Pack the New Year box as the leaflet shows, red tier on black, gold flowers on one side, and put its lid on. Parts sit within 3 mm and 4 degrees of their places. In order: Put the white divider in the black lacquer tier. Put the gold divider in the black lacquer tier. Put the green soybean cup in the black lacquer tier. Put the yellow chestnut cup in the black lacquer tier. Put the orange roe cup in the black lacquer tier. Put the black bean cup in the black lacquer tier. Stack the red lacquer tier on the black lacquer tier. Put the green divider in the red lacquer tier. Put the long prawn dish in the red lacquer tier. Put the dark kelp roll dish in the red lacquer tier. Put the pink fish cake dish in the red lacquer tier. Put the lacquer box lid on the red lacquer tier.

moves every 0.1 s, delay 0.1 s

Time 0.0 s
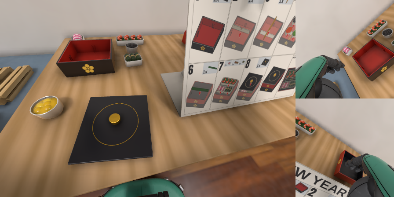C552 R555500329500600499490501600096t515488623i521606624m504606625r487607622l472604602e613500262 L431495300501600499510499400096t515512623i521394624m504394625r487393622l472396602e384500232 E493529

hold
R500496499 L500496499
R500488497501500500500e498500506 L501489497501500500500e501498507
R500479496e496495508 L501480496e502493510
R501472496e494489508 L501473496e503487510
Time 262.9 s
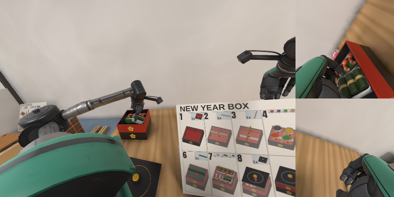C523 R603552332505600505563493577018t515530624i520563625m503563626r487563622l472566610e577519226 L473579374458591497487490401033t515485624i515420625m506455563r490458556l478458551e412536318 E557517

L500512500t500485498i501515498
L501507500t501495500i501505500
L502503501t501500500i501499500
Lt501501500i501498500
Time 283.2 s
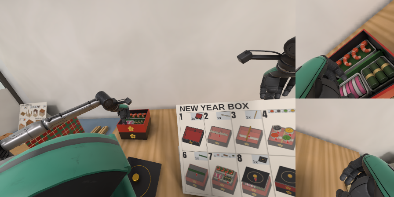C523 R603552332505600505563493577018t515530624i520563625m503563626r487563622l472566610e577519226 L456583376500600501481501402018t515476624i515430626m506457574r490460566l479461559e396537287 E557517

L499504499
L500503499
Lt499501501
hold
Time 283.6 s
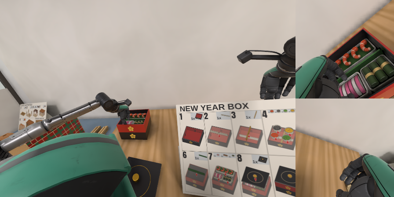C523 R603552332505600505563493577018t515530624i520563625m503563626r487563622l472566610e577519226 L456584376500600502481502402018t515476624i515430626m506457574r490460566l479461559e396537287 E557517

hold
L500502500t500496499i500505499r500500499
Lt501493498i501508498m500500498r500500497l500499498
Lm500500497l501500497
L499501499500499500500i500505499m500500497r500500497l501499497
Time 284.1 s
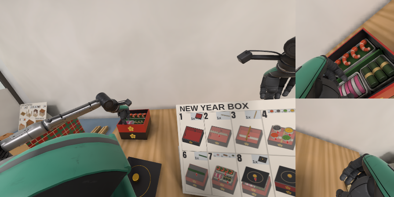C523 R603552332505600505563493577018t515530624i520563625m503563626r487563622l472566610e577519227 L456584376500600502481502402015t515475624i516433625m507457572r490460564l479461557e396537287 E557517

L499501498m500500497r500500497l500500498
Lm500500497l500499498
L499502497r499499498
L499502497499499500500m500499499
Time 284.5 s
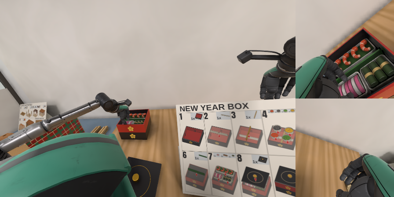C523 R603552332505600505563493577018t515530624i520563625m503563626r487563622l472566610e577519226 L456584376500600502481502402014t515474623i515432625m507457569r490460561l479460555e395537286 E557517

hold
L500501499t500498500i501505499
L500500500t500499500i500502500m500501500
L500497501500501501500t500501500i500499500
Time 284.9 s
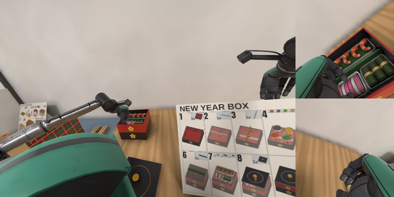C523 R603552332505600505563493577018t515530624i520563625m503563626r487563622l472566610e577519226 L456584375500600501482501402015t515473624i515432625m507456568r490459560l479460555e395537286 E557517

L500495501
L500493501
Lt500501500m500500502r500500502l500500502
Lt500502500i500499500m500500504r500501503l500501503
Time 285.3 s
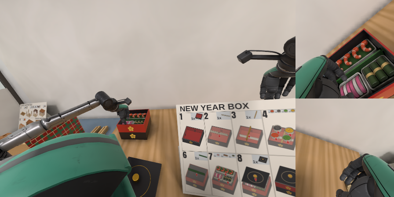C523 R603552332505600505563493577018t515530624i520563625m503563626r487563622l472566610e577519226 L456582375499600501481501402015t515474623i515431625m507457568r490459560l479460555e395537286 E557517

L500499500t500502501m500499505l501502503
Lm500500502r500501503l501501503
Lm500500502r500500502
L500494500r500500502
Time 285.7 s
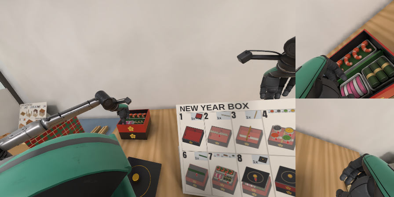C523 R603552332505600505563493577018t515530624i520563625m503563626r487563622l472566610e577519226 L456582375499600501481501402018t515476624i515430625m507457573r490460565l479461559e396536286 E557517

L500484500l500500501
L501472496
L503463489e499499498
L504467484499496501500t500505500i500495500
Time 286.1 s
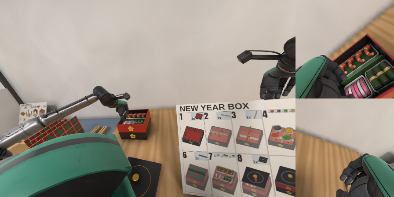C523 R603552332505600505563493577018t515530624i520563625m503563626r487563622l472566610e577519226 L456572374499600502481501402018t515476624i515430625m507457574r490460566l479461560e395536286 E557517

L505480483498490502500m499499501
L505495484496485504500
L506502485495482505500
L506506483494481506500
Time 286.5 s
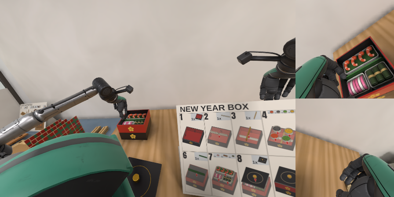C523 R603553332505600505563493577018t515530624i520563625m503563626r487563622l472566610e577519226 L458568367495600497500497400026t515481624i515425625m506456574r490460566l479461560e397532288 E557517

L507509479494481506500
L507510475495481506500
L508511474495481506500
L508512474495481506500
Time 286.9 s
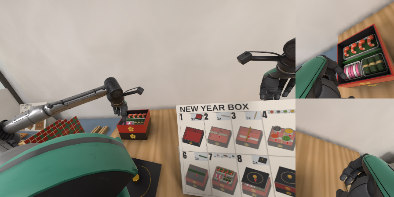C523 R603553332505600505563493577018t515530624i520563625m503563626r487563622l472566610e577519226 L461572358488599488526491404026t515481624i515425625m506456574r490460566l479461560e399527295 E557517

L508513474494481506500
L508512474494481506500e514488524
L508512474494481506500e517481523
L508512474494481506500e519477521
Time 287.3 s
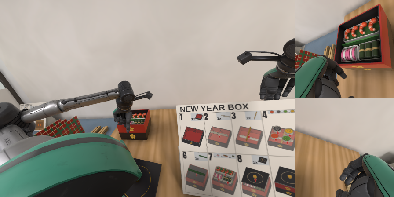C523 R603553332505600505563493577018t515530624i520563625m503563626r487563622l472566610e577519226 L464577347485596477551488415026t515481624i515425625m506456574r490460566l479461560e405522304 E557517

L508512474494481506500e520479520
L507512474494481506500e521482520
L507513475495481506500e521484520
L507512474495481505500e521485518
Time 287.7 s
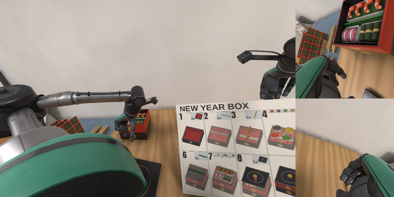C523 R603552332505600505563493577018t515530624i520563625m503563626r487563622l472566610e577519226 L466581337484593468570488430026t515481624i515425625m506456574r490460566l479461560e410515310 E557517

L507512474494480505500e522486517
L507512474494480505500e522487515
L507513475494481505500e522488514
L507512475495481505500e522488512
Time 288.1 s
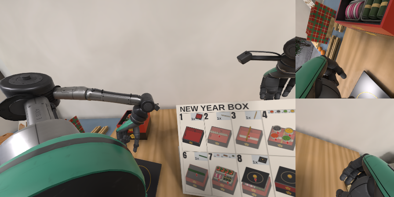C523 R603552332505600505563493577018t515530624i520563625m503563626r487563622l472566610e577519226 L469586325487589456589491455026t515481624i515425625m506456574r490460566l479461560e421509318 E557517

L506512474495481506500e522488511
L506512474495480506500e523488510
L506512474494480505500e523487508
L506510476495482504500e521487506
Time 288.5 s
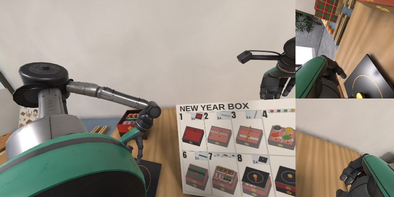C523 R603552332505600505563493577018t515530624i520563625m503563626r487563622l472566610e577519226 L471590316492586449597496477026t515481624i515425625m506456574r490460566l479461560e428505321 E557517

L505509480496485504500e519488504
L503506486497490503500e514492503
L502503494498495501500e507496501
hold
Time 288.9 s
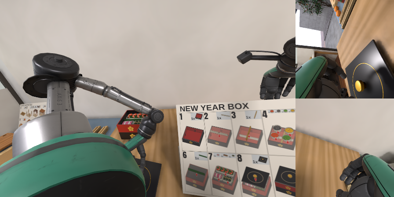C523 R603552332505600505563493577018t515530624i520563625m503563626r487563622l472566610e577519226 L473594308497582444600501496026t515481624i515425625m506456574r490460566l479461560e436501323 E557517

hold
hold
L498509500499500500500
L498517500498500500500t501498500i500502500
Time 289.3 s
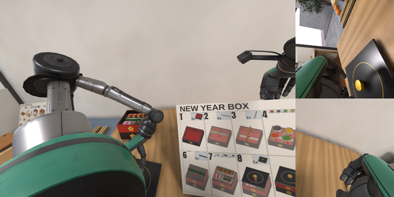C523 R603552332505600505563493577018t515530624i520563625m503563626r487563622l472566610e577519226 L473595308497582443600500496026t515481624i515425625m506456574r490460566l479461560e437501324 E557517

L498521500t501495500
L499518500t501490498i501507499m500500498r500499499l500500498
L500512499t500499500i500499500m501500500r500500501l501500500
Lt500496499i500505499m500500499r500500499l501500500
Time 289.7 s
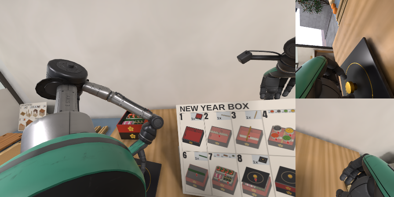C523 R603552332505600505563493577018t515530624i520563625m503563626r487563622l472566610e577519226 L473602308497581442600500496017t516474624i516429625m506456573r490460565l479461559e438506328 E557517

L500500500t499505501i499499501m500500501r500500501l500500501
Lt499500501
Lt500495501i500505501
Lt500488500i500512500
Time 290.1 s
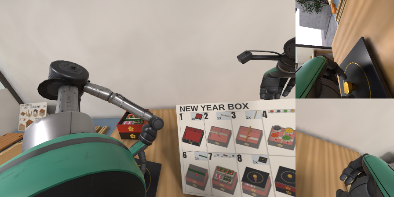C523 R603552332505600505563493577018t515530624i520563625m503563626r487563622l472566610e577519226 L473602308497581442600500496018t515475625i515429626m506456574r490460566l478461560e438506328 E557517

Lt500489500i500513500
Lt500497499i500502499
Lt501491496i502508496m500500498r500500498l501500498
Lt502484494i503515494m500500497r500500497
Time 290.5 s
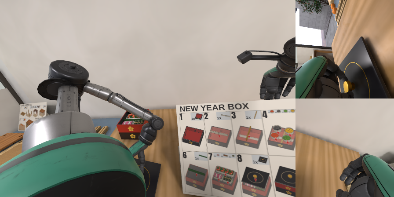C523 R603552332505600505563493577018t515530624i520563625m503563626r487563622l472566610e577519226 L473602308497581442600500496011t515471625i515434626m506456574r490460566l478461559e438506328 E557517

Lt502481494i503517494m500500497r500500497l501499497
Lt502481494i503518494m500500497r500500497
Li502518494m500500497r500500497l501500497
Lm500500497r500500497l500500498
Lm500500497r500500497l500500498
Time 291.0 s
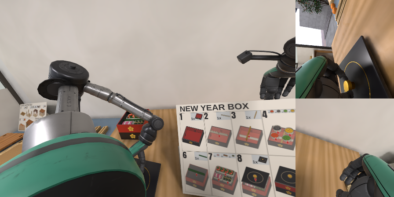C523 R603552332505600505563493577018t515530624i520563625m503563626r487563622l472566610e577519226 L473602308497581442600500496009t515469624i516435625m506456569r490460561l479460555e438506328 E557517

Lm500500497r500499497l500500498
hold
L500494500m500500497r500499498l500499498
L500484500
L500471501
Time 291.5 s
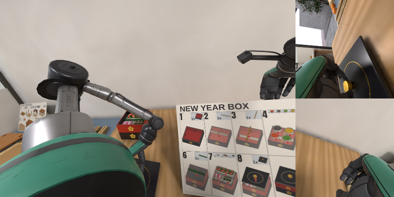C523 R603552332505600505563493577018t515530624i520563625m503563626r487563622l472566610e577519226 L473600308497581442600500496009t516469624i515435625m506456564r490459557l478460552e438504327 E557517

L499458504m500499498r500499499l500499499
L499451511
L498449518
L498455524499502501500t501481494r499499499
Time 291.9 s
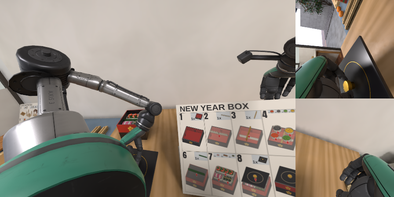C523 R603552332505600505563493577018t515530624i520563625m503563626r487563622l472566610e577519226 L473582312498582442600500496009t516469624i515435625m506455562r490458557l478459551e434495317 E557517

L498465526499505501500
L500476524499509500500
L500484521500514500500
L500488520500518500500
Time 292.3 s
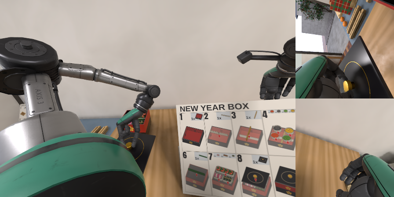C523 R603552332505600505563493577018t515530624i520563625m503563626r487563622l472566610e577519226 L472571322491581442599500484009t516469624i515435625m506455562r490457556l478458551e433493314 E557517

L500489521500520500500e509495502
L500490524500520500500e511492500
L500491527500520500500
L499492529500520500500
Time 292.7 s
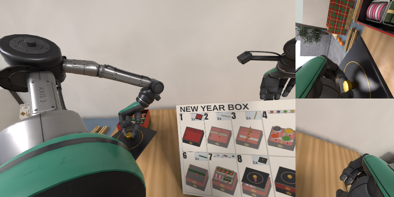C523 R603553332505600505563493577018t515530624i520563625m503563626r487563622l472566610e577519226 L472568330477581446592500461009t516469624i515435625m506455562r490457556l478458551e436492315 E557517

L499493533501519500500e503501502
L499494536501519500500e509493498
L498494537500520500500e510492497
L498493537500520500500e505496498
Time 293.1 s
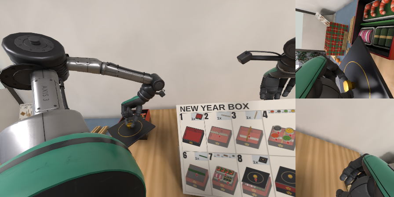C523 R603552332505600505563493577018t515530624i520563625m503563626r487563622l472566610e577519226 L471565346463581454577499436009t516469624i515435625m506455562r490457556l478458551e439490315 E557517

L498494537500520500500t500482494i503519494e499501501
L498494538501520499500
L498494538501520499500
L498494537501520500500e492507503
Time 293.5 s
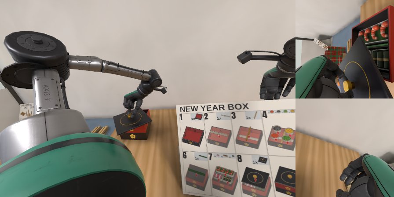C523 R603552332505600505563493577018t515530624i520563625m503563626r487563622l472566610e577519226 L470563361452581465556498417009t515469624i515435625m506455562r490457556l478458551e439491316 E557517

L498494537501520500500e491509503
L498495535501520499500
L498495532500520499500
L498498528500519500500
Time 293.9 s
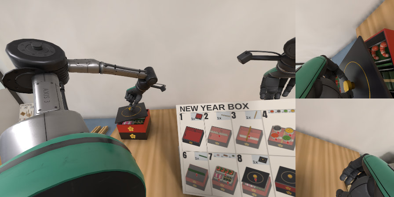C523 R603552332505600505563493577018t515530624i520563625m503563626r487563622l472566610e577519226 L469561374446581478535498407009t515469624i515435625m506455562r490457556l478458551e436494317 E557517

L498505524501517500500
L499513517501514499500
L500518510500511499500
L500515503500507499500
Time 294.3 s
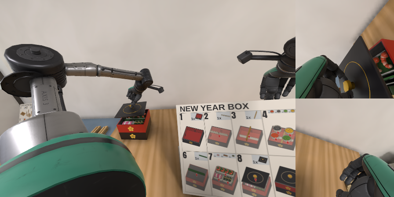C523 R603552332505600505563493577018t515530624i520563625m503563626r487563622l472566610e577519226 L468565384442581490513498401009t515469624i515435625m506455562r490457556l478458551e433496317 E557517

L500508500
L500501499501501500500
hold
hold
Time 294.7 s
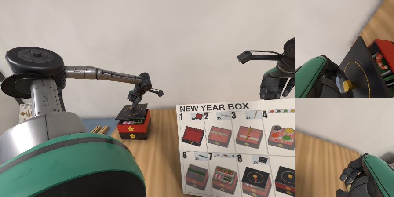C523 R603552332505600505563493577018t515530624i520563625m503563626r487563622l472566610e577519226 L468567384442581493510498401009t515469624i515435625m506455562r490457556l478458551e432497317 E557517

L500504499501501500500
L499508499502503500500
L498511498503504500500
L498510498503504500500
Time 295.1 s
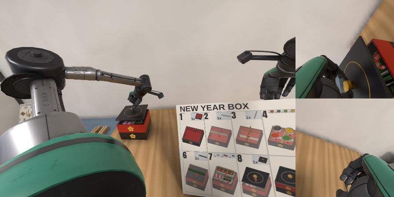C523 R603552332505600505563493577018t515530624i520563625m503563626r487563622l472566610e577519226 L468569384442581495507500400009t515469624i515435625m506455562r490457556l478458551e432497317 E557517

L499509498
L500507499
L500506500
L500505500
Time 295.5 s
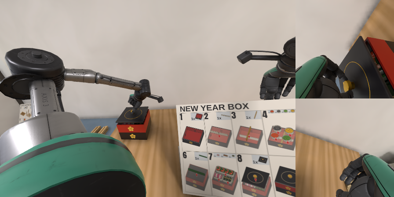C523 R603552332505600505563493577018t515530624i520563625m503563626r487563622l472566610e577519226 L467573384442581499505502400009t515469624i515435625m506455562r490457556l478458551e431498317 E557517

L501503497
L503500495
L504499493
L504499494
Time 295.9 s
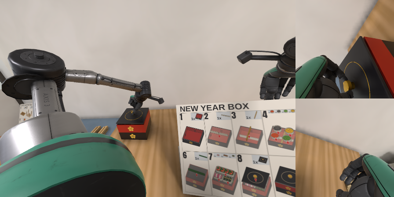C523 R603552332505600505563493577018t515530624i520563625m503563626r487563622l472566610e577519226 L468574382442581499505502400009t515469624i515435625m506455562r490457556l478458551e431498318 E557517

L503500496499500500500
L502501498498500499500
L501501499
L501501499498500498500
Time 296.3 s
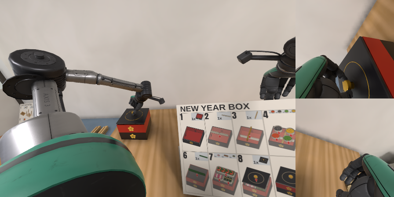C523 R603552332505600505563493577018t515530624i520563625m503563626r487563622l472566610e577519226 L469575382442582498505501400009t514468624i515434625m506455562r490457556l478458551e431498318 E557517

L501502499
L500502500498500499500
L500502501498500499500
L499502502t500488496i503516495
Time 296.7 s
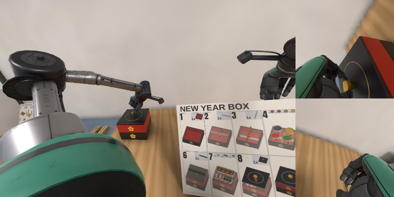C523 R603552332505600505563493577018t515530624i520563625m503563626r487563622l472566610e577519226 L468576382443582496505499400009t514468624i515434625m506455562r490457556l478458551e431499318 E557517

Lt500495499i501505499
Lt500499500i500499500
Lt500500499i500498500
Lt500500499i500497500
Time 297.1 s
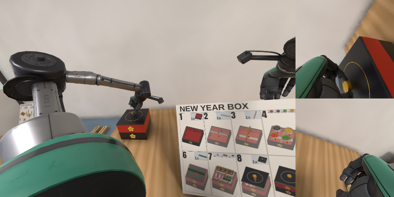C523 R603552332505600505563493577018t515530624i520563625m503563626r487563622l472566610e577519226 L468576383444583495505498400012t514471624i515433625m506455562r490457556l478458551e431499318 E557517

Lt500501500i500497500
Lt500506500i500494500m500501502r500501501l500501501
Lt501508500i500496500m500501506r501503503l500501504
Lt501506500i500498500r500502506l500501503
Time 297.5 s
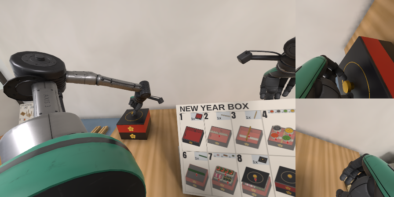C523 R603552332505600505563493577018t515530624i520563625m503563626r487563622l472566610e577519226 L468576383444583495505498400019t514476624i515427625m506456565r490459557l478459553e431499318 E557517

Lm500500506l501501505
Lm500500506r500500503l501501504
Lm500500505r500500502l501501504
Lr500500502
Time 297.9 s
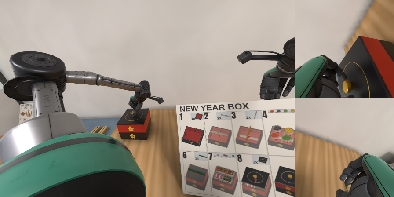C523 R603552332505600505563493577018t515530624i520563625m503563626r487563622l472566610e577519226 L468576383444583495505498400022t515479624i515427625m506456572r490460562l478461557e431499318 E557517

Lr500500502
Lm500500501r500500502
Lr500500502
L500495500
L500487500
L497476501e498490489
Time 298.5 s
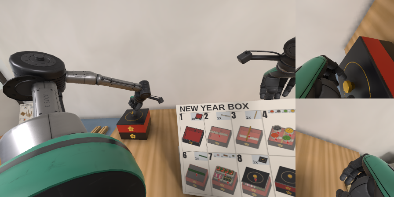C523 R603552332505600505563493577018t515530624i520563625m503563626r487563622l472566610e577519226 L468574383444582495505498400022t515479624i515427625m506456574r490460566l479461559e430499318 E557517

L491465502
L481462505
L468466509e478501480
L460473511e475506482
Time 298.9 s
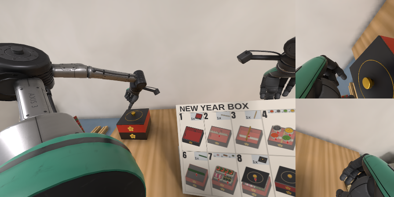C523 R603552332505600505563493577018t515530624i520563625m503563626r487563622l472566610e577519227 L461561385444583496505498400022t515479624i515427625m506456574r490460566l479461559e426495310 E557517

L459478512e475511485
L466481510e481510488
L476487507500500501500e488508492
L486492504
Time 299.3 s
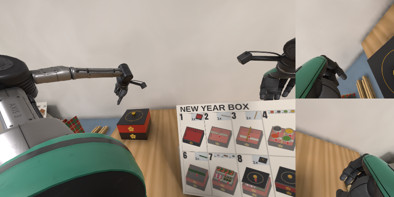C523 R603553332505600505563493577018t515530624i520563625m503563626r487563622l472566610e577519226 L449554389444583495505498400022t515479624i515427625m506456574r490460566l479461559e419499306 E557517

L494496501
L498498500
hold
hold
